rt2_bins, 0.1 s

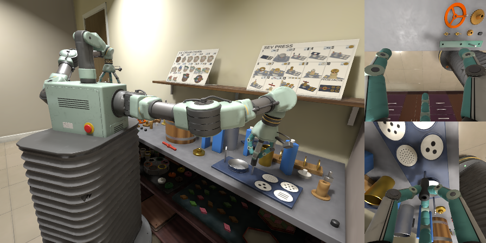R 59 -725 908, 20 14 -97, -19 98 10, 15, tips 0 -17 146, 13 7 146, -13 7 145. L 559 292 1099, 0 0 -100, 0 -100 0, 142, tips 0 82 147, 71 -41 147, -71 -41 147. Base. Camera -600 -573 1213, 93 22 -28, 24 -97 4

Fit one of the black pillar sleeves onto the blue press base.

0 128 128 121 128 128 128 254 128 128 128 128 128 128 128 128 128 128 128 128 128 128 128 0 128 128 128 128 128 128 128 128 128 128 128 128
